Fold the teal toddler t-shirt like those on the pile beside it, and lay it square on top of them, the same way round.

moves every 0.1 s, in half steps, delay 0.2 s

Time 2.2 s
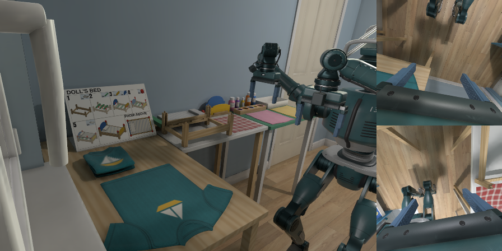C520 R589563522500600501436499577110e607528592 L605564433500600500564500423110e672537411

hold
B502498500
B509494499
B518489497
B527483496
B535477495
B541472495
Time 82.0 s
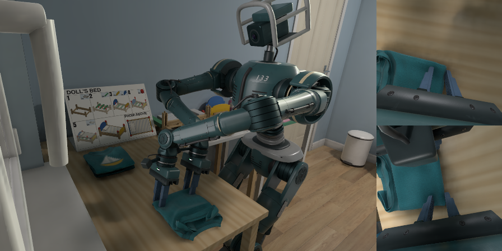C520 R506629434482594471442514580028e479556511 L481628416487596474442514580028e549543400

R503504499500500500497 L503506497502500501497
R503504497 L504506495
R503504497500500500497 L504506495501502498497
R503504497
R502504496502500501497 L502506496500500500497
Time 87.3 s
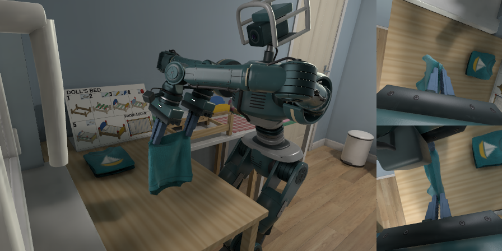C520 R501575438470594486441493581006e480525510 L477575421470595496442485580008e563520392

R484488517 L483488519
R491494511 L491494511
R496498505502502501500
hold
L501500498
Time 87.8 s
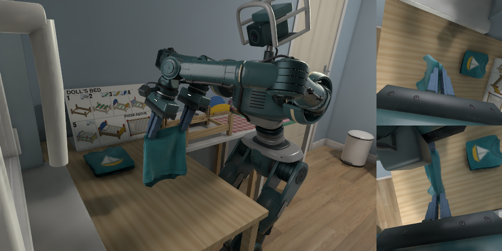C520 R498572443469594487441492581006e478524515 L473572425468595497443483580008e560519395

hold
hold
hold
hold
hold
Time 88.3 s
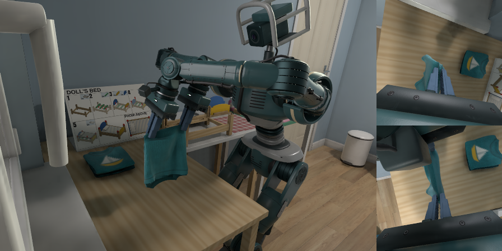C520 R498572443469594488442491581006e479523514 L473572425468595497443483580008e560519395

hold
hold
hold
hold
hold
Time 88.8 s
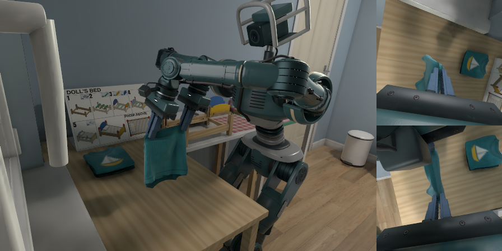C520 R498572443469594488442491581006e479523514 L473572425468595497443483580008e560519395

hold
hold
hold
hold
hold
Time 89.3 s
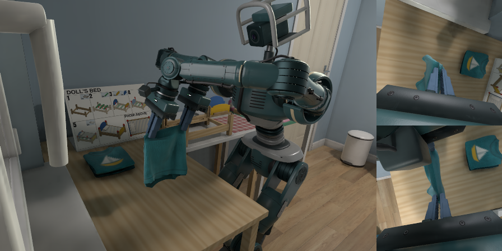C520 R498572443469594488442491581006e479523514 L473572425468595497443483580008e560519395

hold
R496492505502500501500 L497490503503500503500
R494482508503500503500 L493482508506498507500
R492478510502500505500 L492478510508498507500
R493478508502498505500 L492478510508500507500
R493478508503500503500 L491478507508500507500
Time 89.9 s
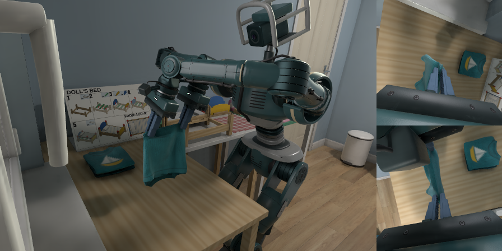C520 R497571443468594488442490581006e479522515 L473571425467594499443481580008e560519394

R493480508503500503500 L491480507506500507500
R496488505 L496488505
hold
R500498500 L500500500
hold
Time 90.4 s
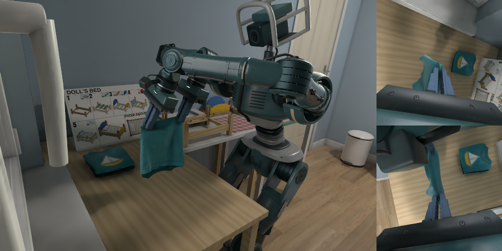C520 R495566445465593490442486580006e479519516 L471565428461592504444473578008e561519394

hold
hold
B500500497
B500500487
B500500473
B500500459
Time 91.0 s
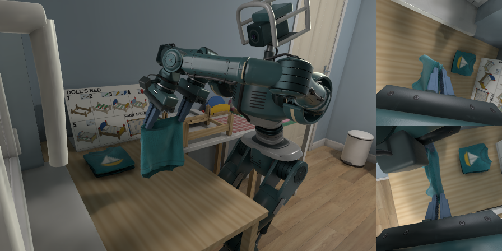C520 R495565445465593490442486580006e479519516 L471565428461592504444473578008e561519394

B499500447
B499501437
B500501430
B500500425
B500500424
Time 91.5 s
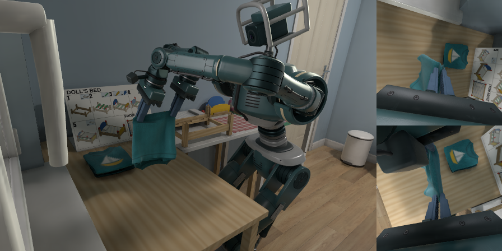C520 R487565461464593496455486588006e482519533 L460565447462592510457473586008e544519400

B500500425
R502500501 B500500430
B500500437
B500500447
B500500459
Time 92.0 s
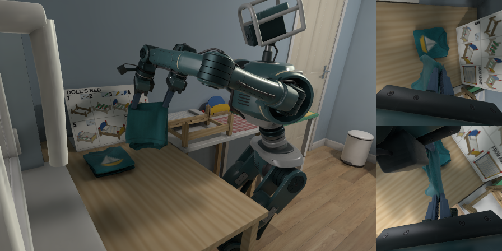C520 R479565487464593505478486597006e494519561 L450565481466592519479473594007e517519415

B500500473
B500500488
hold
hold
B500500499
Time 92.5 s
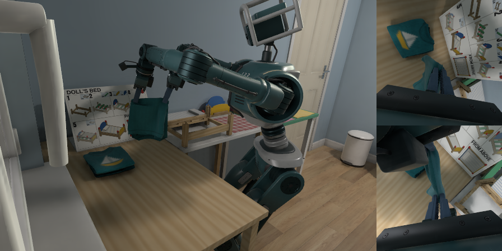C520 R478565504465593511494486599006e502519573 L447565503469592524495473596007e505519426

hold
hold
hold
hold
hold
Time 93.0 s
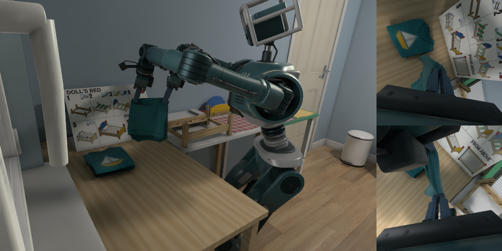C520 R478565504465593511494486599006e502519573 L447565503469592524495473596007e505519426

hold
hold
hold
hold
hold
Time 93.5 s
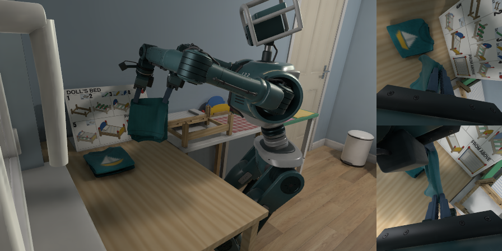C520 R478565504465593511494486599006e502519573 L447565503469592524495473596007e505519426

hold
hold
hold
hold
hold
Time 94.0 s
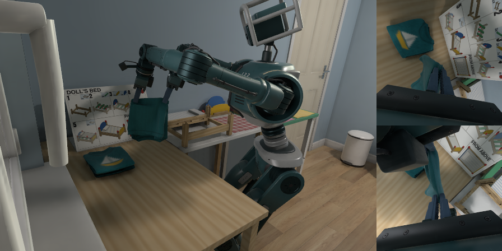C520 R478565504465593511494486599006e502519573 L447565503469592524495473596007e505519426

hold
hold
hold
R488500504499498502500 L487500499501496503500
R475500507500496504500 L476500501505494504500
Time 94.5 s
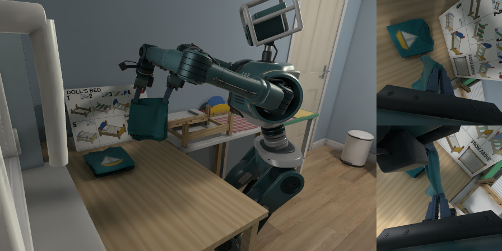C520 R478565504465593511494486599006e502519573 L447565503469592524495473596007e505519426

R468500509500496504500 L469502502505492504500
R467500506500494504500 L467500502507490505500
R467500508500494504500 L468500500506490507500
R464502509502494505500 L466500499506490507500
R462502508502494505500 L463502500506490507500
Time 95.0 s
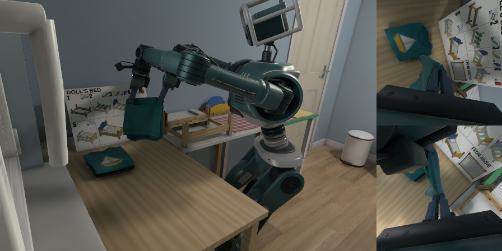C520 R472565506462592509491486599006e502520574 L442565503465590526490469595007e504520427

R459500509501494507500 L459502500508488507500
R457500510500494506500 L459502500508488507500
R456502512500494506500 L459502500508488507500
R452502513501492507500 L455502499507486509500
R451502510501492507500 L452504500509486510500
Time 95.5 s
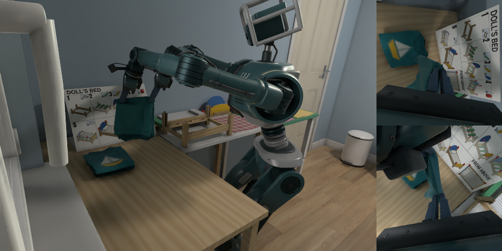C520 R461566508457590508486485598006e502521576 L432566503457586527483462591007e503522430

R451502510501492509500 L452504500510486508500
R450504512501492509500 L451504499510484508500
R447504513501490509500 L451504499509484510500
R445504512501490509500 L451504499509484510500
R447504513503492508500 L451504497513486510500
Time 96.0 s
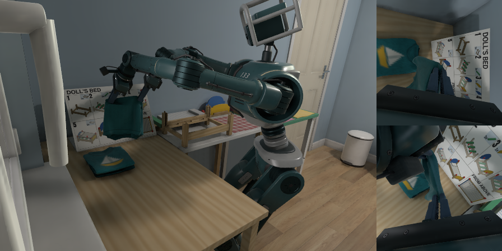C520 R448567511450587506480483596006e502523578 L419567503448580528474454585007e501525434

R448504511503494508500 L453506498516486509500
R451506510503496508500 L454508496514486508500
R450508512503496508500 L455506499514488508500
R452508511503494508500 L458508498514488508500
R456508508503494508500 L460510497514488508500
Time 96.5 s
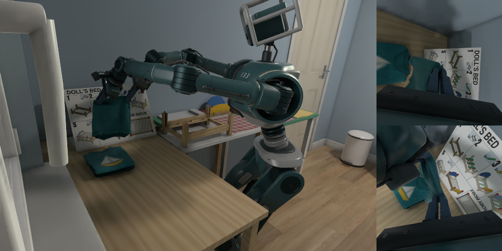C520 R434568514444583504475479595006e501526577 L407568503438573529467442575007e499530439

R460510507501496507500 L464512498512488507500
R462510508501496507500 L466510499512490507500
R462510508502496505500 L468510500510490506500
R465510507502496505500 L469508496510490506500
R469510507502496505500 L470510499510490506500
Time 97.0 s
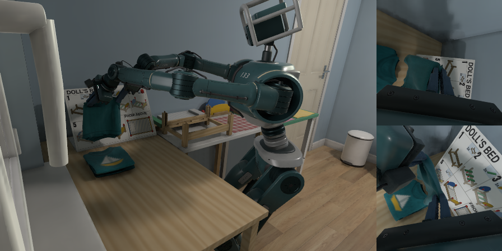C520 R424570517440580503473476593006e500529575 L397571502431566530464433565007e498536445

R469508507502496505500 L473508498508492506500
R471506508502496505500 L474508500508492506500
R474506506502498505500 L477508497507492505500
R484506502 L486506498506496502500
R496502500 L494502498502498501500
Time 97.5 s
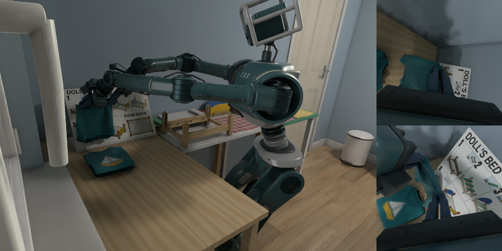C520 R414573519436577502470472591006e499532573 L389573502425559530463425554007e498540452

hold
hold
hold
R500500500
hold
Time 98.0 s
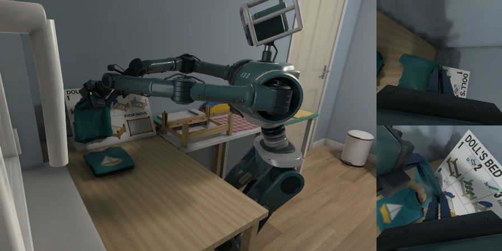C520 R412574519435576503470471591006e499532572 L387574502424558530462423552007e498542455

L499500497
hold
hold
hold
hold
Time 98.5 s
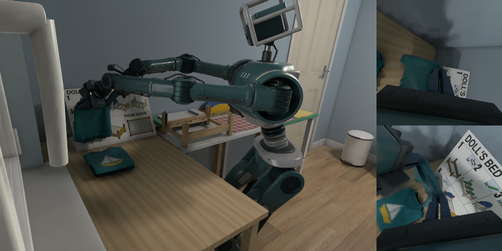C520 R411574519435576503471471591006e499532572 L387574501424558530462423552007e498542455

hold
hold
hold
hold
hold
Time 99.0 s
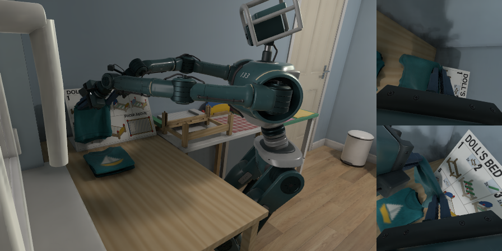C520 R412574519435576503470471591006e499532572 L387574501424558530462423552007e498542455

hold
hold
hold
R500510500 L500510500
R503520499503498499500 L501520498
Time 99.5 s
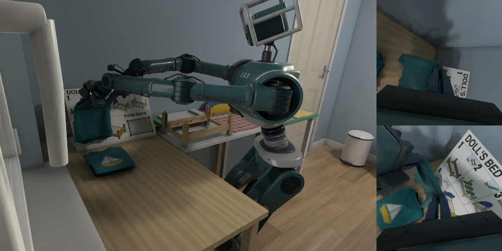C520 R412574519435576503470471591006e499532572 L387574501424558530462423552007e498542455

R503524497 L502526496499502497500
R504522495 L502524494
R504522495503500499500 L504524495
R504524495503498499500 L505524493
R505522493503498499500 L504522491499500497500
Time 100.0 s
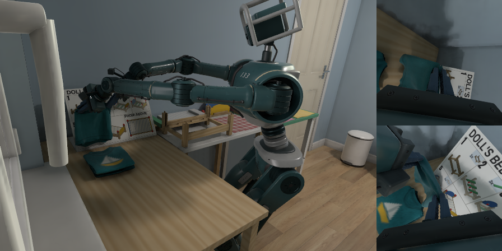C520 R412578519435576503469470591006e499534572 L387578501425559531462424553007e498544454

R506522492 L506522492499502497500
R508520490503500499500 L506520492
R508520490 L507522488499502497500
R509520489503498497500 L508520490
R509518489503498497500 L509518489
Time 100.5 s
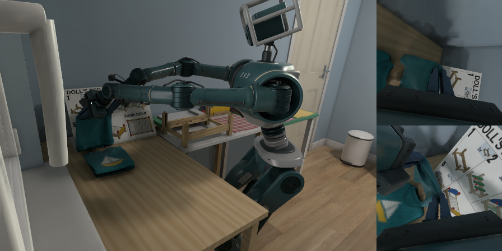C520 R413584517436577504468469590006e498537570 L389584499426560531462425554007e498546450

R511516485503498497500 L511516483501502498500
R515514480503496497500 L513514479
R517512475503496497500 L516512476500502496500
R520512473503496497500 L520512473
R520514473502498494500 L518514471501502498500
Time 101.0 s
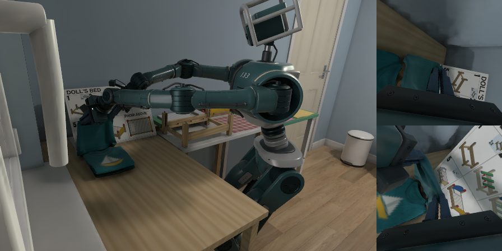C520 R416589513438578505466467588006e498538567 L392589495428561532461426554007e498547443

R520516473502498494500 L518516471501502498500
R520516472504496495500 L520518473499502497500
R520518473504496495500 L520518473499502497500
R520520473504496495500 L518518473499502497500
R519520475 L518520473500502496500e508498471
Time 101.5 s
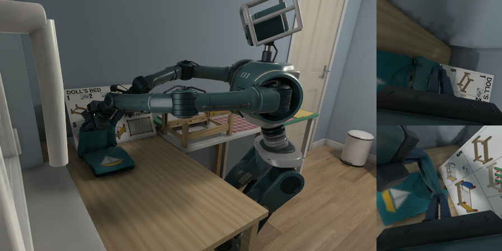C520 R421593506441580505462466586006e498539562 L396593488430563533460427555007e499547432

R520520473503496497500 L519522475500502496500
R520520473504496495500 L520520473499502497500
R518522473502496494500 L518522473499502497500
R518522473502496494500 L517522475499502497500
R516522476503496497500 L518522477
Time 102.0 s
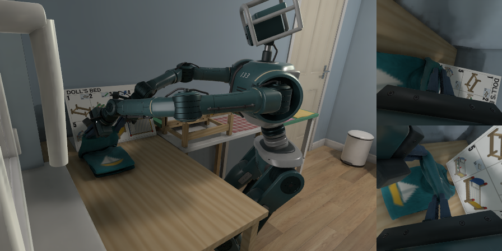C520 R426598499444582506458465584006e498541557 L401598481432565534459428557007e502547423

R519520475503496497500 L518522477499502497500
R518520477503496497500 L517524475
R518522477502496496500 L516522476
R515522478502496496500 L515522478501500498500
R515522478 L515520478501502498500
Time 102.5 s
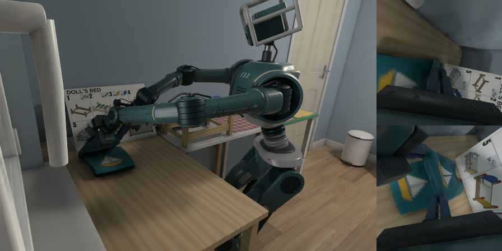C520 R431604492446584506454464581006e498544551 L406604474434567534459430558007e505549417

R515520478503496497500 L515520478501502498500
R515518480 L515520480499502497500
R515518480502498496500 L514518482499502497500
R514518482502498496500 L515516480
R514516482 L514516482501500498500
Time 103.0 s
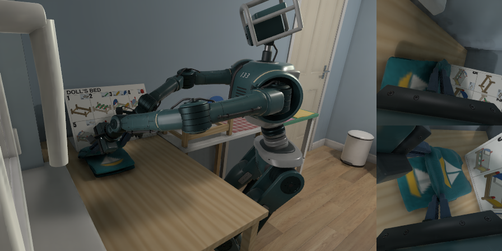C520 R434609487448585506450464579006e499547546 L410609469435567535459430558007e507551411

R514514482503496499500 L514516482502502496500
R514514482 L513514484
R513514484502498496500 L511514483
R512512486 L511514483499500497500
R511512485501498498500 L511512485499502497500
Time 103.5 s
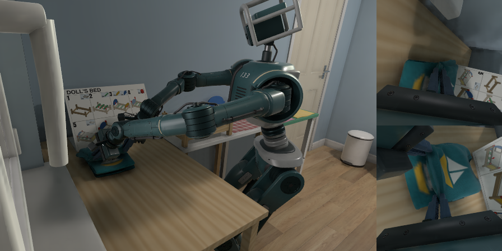C520 R438614481450586506448464577006e501549542 L414614464437569536458431558007e510553407

R511512485503498499500 L511510485
R511510485503498499500 L511512485
R513510484501498498500 L512512486501500498500
R512510487501498498500 L512512487
R506508492 L506508490
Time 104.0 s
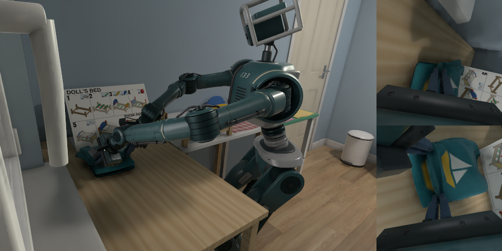C520 R441617478452587507446464576006e502551537 L416617460438570537458431559007e512554404

R502504494 L502506494
hold
hold
hold
hold
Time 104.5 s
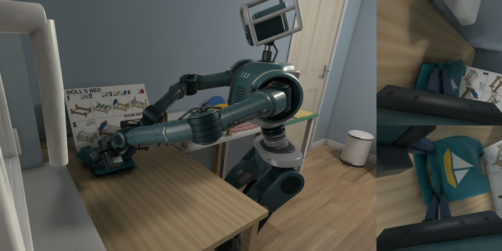C520 R442618476452587507446464576006e503552536 L418618458439570537457431559007e514554402

hold
R503500497499500497500 L502502496
R504498495 L504500495
R505496493 L505498493
R505494493499500497500 L506496492
R507494492 L506494492
R507496492 L507494492
R508498490501500498500 L507496492
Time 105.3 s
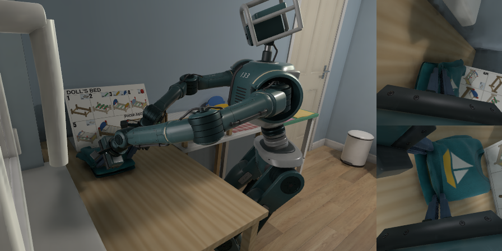C520 R443617475453588507445465576006e503552535 L419617457439570537457431559007e515554401

R508498490500502496500 L508498490
R510500491 L508500490502500501500
R509502493 L508500490
R507502492 L507502492502502501500
R507502492499500497500 L507502494501500503500
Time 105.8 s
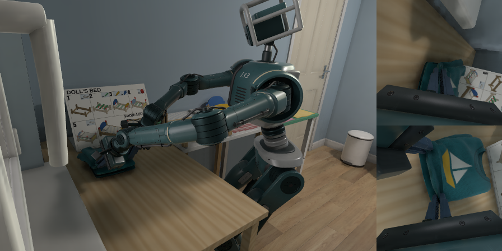C520 R446617472455589507445466576006e504551533 L421616454439570537457431559007e517553398

R507502494 L507502494501500503500
R504502495 L507502494502500501500
hold
R501500498
hold
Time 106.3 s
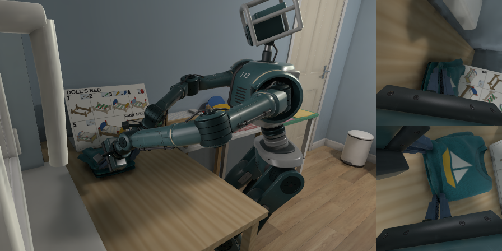C520 R447617471456590507445467577006e504552532 L423617453438568539459430558007e519553396

hold
hold
R501500498
hold
R501500498
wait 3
R500498500501500498516 L497496503500500500517
R499496502 L496492505
R499496502 L496492505
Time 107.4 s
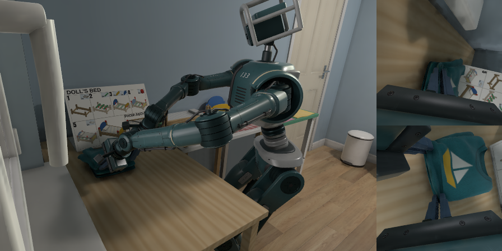C520 R448617470456590507445467577006e504552532 L423617452438568539458430557007e519553396

hold
hold
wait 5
L501500503
hold
hold
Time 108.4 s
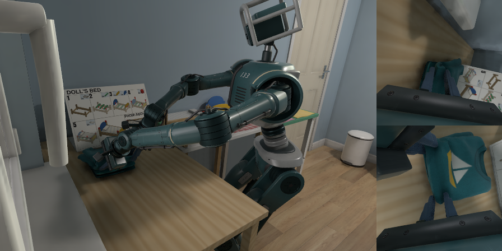C520 R447616470457590507445467577022e504551532 L422616453438568539458430557024e518553396

hold
R503492497498500499500 L507494492498500499500e502486494
R507484492496500498500 L514486486495500496500
R509480493494500498500 L515478485493500495500
R510482496495500496500 L516480487493500495500
R509480499493500495500 L513480490493500495500
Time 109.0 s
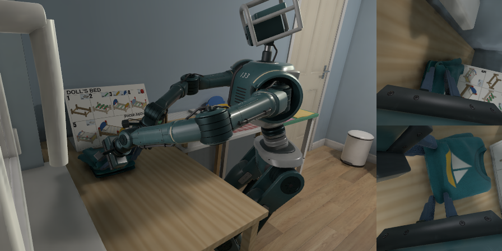C520 R448615470457590506444469577022e504551532 L424614452439570538458431559024e519551395

R509478499493500495500 L511478494493500495500
R507476503495500496500 L510474497494500493500
R506474507497500497500 L510472502494502493500
R506468511497500497500 L510468502492502493500
R509466515497500497500 L511464505492502493500
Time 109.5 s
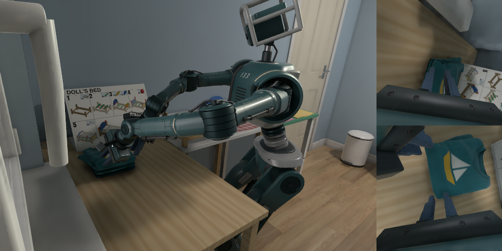C520 R451609469461592501443475578022e502547536 L427608450442575533454437563024e521546393

R512464518496500498500 L512462507492500493500
R513462521496500498500 L514462508490500492500
R514462523495500496500 L514462508490502492500
R514462525e492490540 L513462510491502490500
R514464525495500496500e493488538 L513462510491502490500
